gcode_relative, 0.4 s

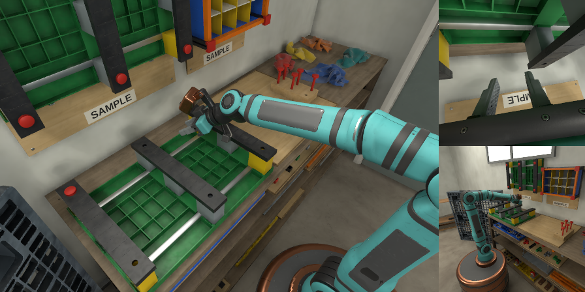R 699 109 172, 70 38 -60, -48 88 0, 42. Camera 88 510 788, 53 -48 -70, -67 -74 1

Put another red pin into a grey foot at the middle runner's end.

G91 G1 X-10.8 Y-113.4 Z0.0 A0.3 B-0.2 C-3.5 S42.3
